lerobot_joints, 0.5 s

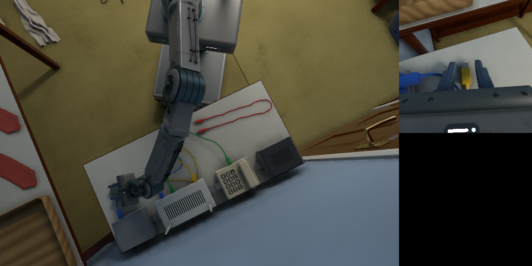R joints -15 74 -32 61 -30 40 -80, 780 -158 880, 27 -72 -64, -94 -35 1, 33. Torso joints 572. Camera 629 155 1938, -12 -2 -99, -15 99 0
{"j1.pos": -15.4, "j2.pos": 73.6, "j3.pos": -31.9, "j4.pos": 61.0, "j5.pos": -29.8, "j6.pos": 40.1, "j7.pos": -80.4, "grip.pos": 30, "t1.pos": 571.9}

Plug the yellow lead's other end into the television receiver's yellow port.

{"j1.pos": -16.7, "j2.pos": 74.5, "j3.pos": -32.2, "j4.pos": 61.7, "j5.pos": -29.9, "j6.pos": 39.7, "j7.pos": -78.6, "grip.pos": 30, "t1.pos": 571.9}
